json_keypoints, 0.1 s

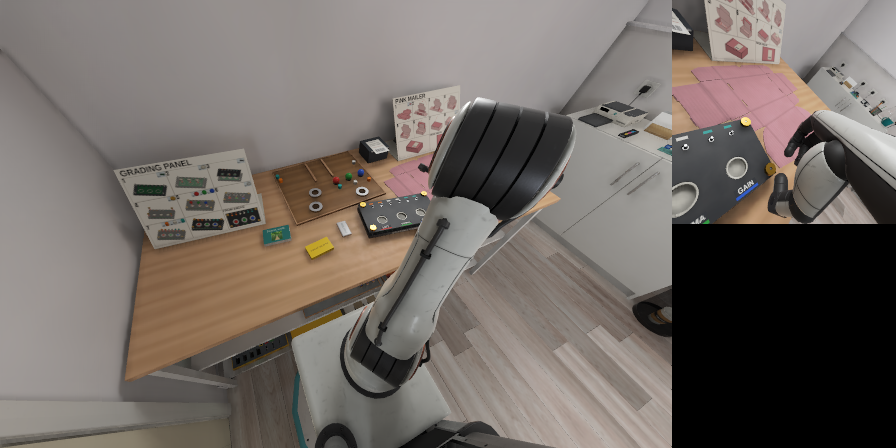R 386 -487 97, 0 1 -100, 37 -93 -1, 18, tips 24 39 154, 24 95 156, 9 62 105, -14 57 93, -30 56 84. Base. Camera 10 125 732, 58 -25 -78, -40 -92 0
{"arm": {"points": [386.5, -488.8, 216.5, 379.2, -469.3, 96.8, 393.3, -505.1, 96.3], "thumb": [23.9, 38.6, 154.2], "index": [24.0, 95.1, 156.1], "middle": [8.7, 61.7, 104.7], "ring": [-14.1, 56.8, 93.4], "little": [-30.5, 55.5, 84.4]}, "base": [0.0, 0.0, 0.000]}

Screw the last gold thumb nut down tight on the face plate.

{"arm": {"points": [390.8, -495.9, 209.7, 383.9, -476.5, 89.8, 396.3, -513.8, 89.5], "thumb": [23.8, 38.4, 154.7], "index": [24.0, 95.1, 157.1], "middle": [8.7, 61.9, 104.8], "ring": [-14.1, 56.8, 93.3], "little": [-29.5, 55.5, 84.4]}, "base": [0.1, 0.1, 0.000]}
